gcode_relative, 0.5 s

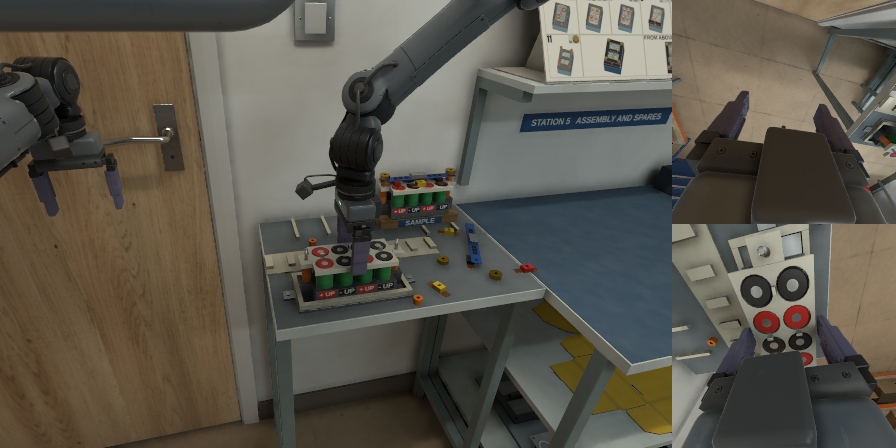R 269 -305 84, 0 1 -100, -100 7 0, 89. L 418 146 174, 0 0 -100, 0 -100 0, 94. Base. Camera -325 -77 507, 83 -27 -49, -30 -95 2

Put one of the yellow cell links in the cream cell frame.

T1 G91 G1 X-3.0 Y-8.4 Z43.7 A0.0 B0.0 C-3.4 S49.1
